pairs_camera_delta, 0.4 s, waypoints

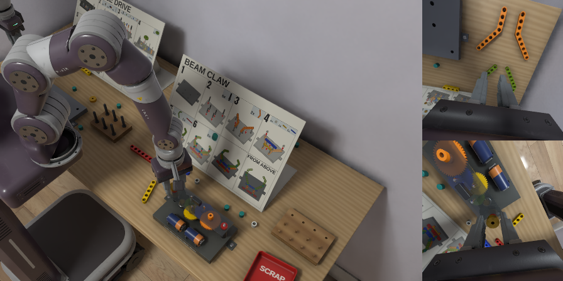R -101 124 1100, -1 63 77, -90 34 -28, 32. L -677 -335 1417, 0 63 77, -78 -49 40, 23. Base. Camera 1029, 0 -63 -78

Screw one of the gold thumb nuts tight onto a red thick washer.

R: position x=+0 y=-1 z=+0 rotation rx=+0.1 ry=-26.0 rz=-31.9 | L: position x=+0 y=+0 z=+0 | base forward=+0 left=+0 turn_left=+0.0
